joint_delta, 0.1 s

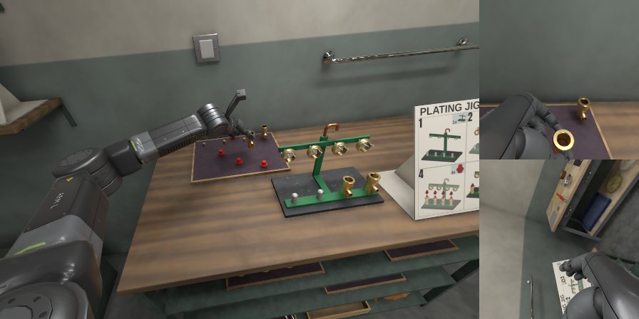R joints 29 135 26 131 -100 56 13, 410 -257 1339, 91 40 10, 40 -81 -43, 96, tips 15 -12 123, 21 106 124, 4 106 125, -13 107 122, -28 104 102. L joints 80 61 -70 88 46 -52 102, 670 382 936, 52 -43 -74, -63 -77 0, 14, tips 15 -26 124, 15 -67 125, 7 -44 64, -9 -41 57, -21 -40 52. Torso joints 217. Base. Head 33 32. Camera 126 49 1316, 64 46 -61, 54 -84 -6

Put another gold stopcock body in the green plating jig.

R501500500500501500499500 L501533486641456432601486t502487497i502512496m500500499r499500500l500500500 B500500500 E499500
